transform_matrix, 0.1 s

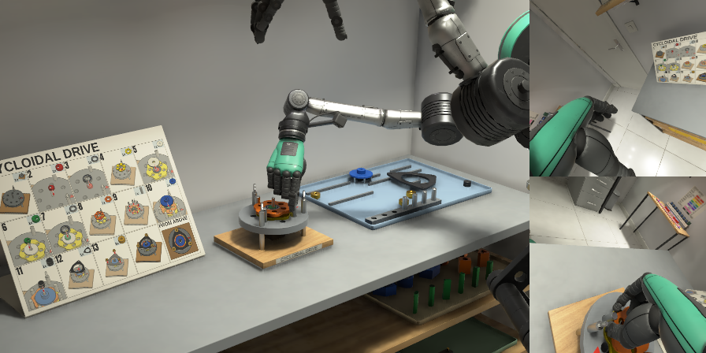R 517 -304 907, 1 0 -100, 23 97 0, 8, tips 15 31 124, 16 63 126, 6 43 71, -10 41 64, -22 39 58. L 540 188 1366, 0 1 -100, -100 0 0, 96, tips 15 12 123, 21 -106 124, 4 -106 125, -13 -107 122, -28 -104 102. Base. Camera 624 1385 1572, -2 -94 -34, -100 3 0
right matrix: -0.974 0.226 0.008 0.517 0.226 0.974 -0.003 -0.304 -0.009 -0.001 -1.000 0.907; gripper: 0.008; thumb: 0.015 0.031 0.124; index: 0.016 0.063 0.126; middle: 0.006 0.043 0.071; ring: -0.010 0.041 0.064; little: -0.022 0.039 0.058
left matrix: 0.000 -1.000 -0.001 0.540 -1.000 0.000 0.005 0.188 -0.005 0.001 -1.000 1.366; gripper: 0.096; thumb: 0.015 0.012 0.123; index: 0.021 -0.106 0.124; middle: 0.004 -0.106 0.125; ring: -0.013 -0.107 0.122; little: -0.028 -0.104 0.102
base: 0.000 0.000 0.000

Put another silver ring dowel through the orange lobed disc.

right matrix: -0.974 0.226 0.008 0.516 0.226 0.974 -0.003 -0.304 -0.009 -0.001 -1.000 0.910; thumb: 0.015 0.029 0.124; index: 0.015 0.065 0.126; middle: 0.006 0.043 0.073; ring: -0.010 0.041 0.066; little: -0.022 0.040 0.059
